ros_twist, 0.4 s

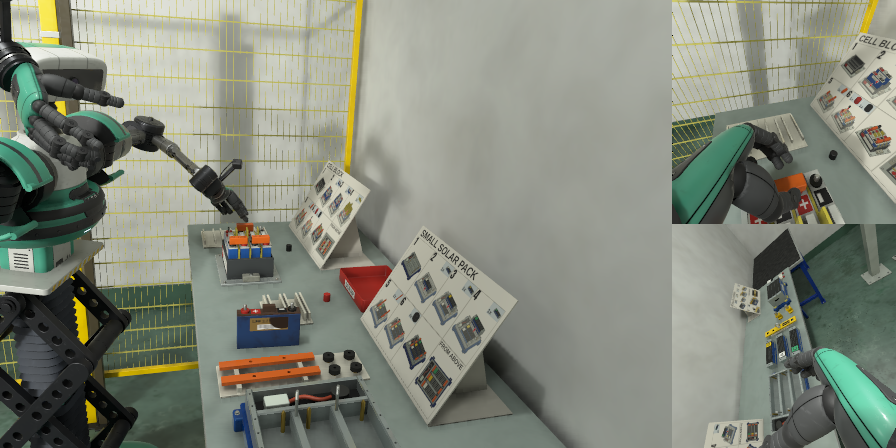R 333 -405 569, 90 24 -35, 8 -91 -41, 96, tips 15 -12 123, 21 106 124, 4 106 125, -13 107 122, -28 104 102. L 383 430 161, 56 17 -81, 29 -96 0, 31, tips 15 -24 124, 23 -70 126, 6 -70 125, -10 -40 66, -22 -39 59. Base. Camera 663 -1151 700, 1 95 -33, 100 1 7

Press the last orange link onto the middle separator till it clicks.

right_twist: {linear: {x: 0.000, y: 0.000, z: 0.000}, angular: {x: 0.00, y: 0.00, z: 0.00}}
right_gripper: {position: 0.096}
right_thumb: {thumb_x: 0.000, thumb_y: 0.000, thumb_z: 0.000}
right_index: {index_x: 0.000, index_y: 0.000, index_z: 0.000}
right_middle: {middle_x: 0.000, middle_y: 0.000, middle_z: 0.000}
right_ring: {ring_x: 0.000, ring_y: 0.000, ring_z: 0.000}
right_little: {little_x: 0.000, little_y: 0.000, little_z: 0.000}
left_twist: {linear: {x: 0.002, y: -0.001, z: -0.056}, angular: {x: -0.02, y: 0.01, z: 0.00}}
left_gripper: {position: 0.016}
left_thumb: {thumb_x: 0.000, thumb_y: -0.014, thumb_z: 0.000}
left_index: {index_x: 0.000, index_y: 0.019, index_z: 0.000}
left_middle: {middle_x: 0.000, middle_y: 0.018, middle_z: 0.000}
left_ring: {ring_x: 0.000, ring_y: 0.000, ring_z: 0.000}
left_little: {little_x: 0.000, little_y: 0.000, little_z: 0.000}
cmd_vel: {linear: {x: 0.000, y: 0.000}, angular: {z: 0.000}}
